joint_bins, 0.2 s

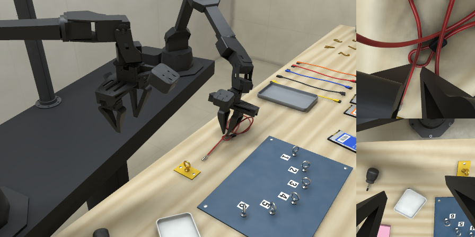R joints 45 0 95 1 86 43, 308 -221 231, -3 -1 -100, -2 100 0, 66. L joints 39 35 84 19 56 -67, 416 111 31, -9 -28 -96, 99 -11 -6, 11. Camera 698 -721 627, -40 75 -53, 89 46 -2

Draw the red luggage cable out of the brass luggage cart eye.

128 128 128 128 128 128 255 128 127 128 128 128 128 68
